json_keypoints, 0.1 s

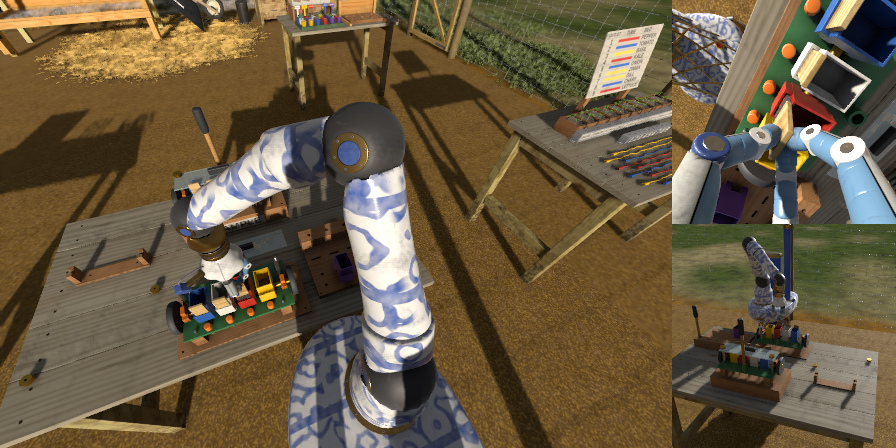R 380 243 191, -1 0 -100, 100 -2 -1, 1, tips 0 -11 145, 5 5 144, -5 5 144. Base. Camera 11 123 784, 60 -23 -77, -36 -93 0
{"arm": {"points": [381.3, 242.9, 310.5, 370.1, 242.8, 190.6, 390.6, 242.4, 190.5], "thumb": [0.0, -10.5, 145.4], "index": [5.1, 5.1, 144.4], "middle": [-4.9, 5.2, 143.7]}, "base": [0.0, 0.0, 0.000]}

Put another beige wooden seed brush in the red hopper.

{"arm": {"points": [381.3, 243.0, 305.3, 354.9, 243.1, 185.5, 406.0, 242.2, 185.1], "thumb": [0.0, 16.1, 126.7], "index": [-23.7, -14.5, 115.9], "middle": [23.8, -13.9, 115.8]}, "base": [0.0, -0.1, 0.000]}
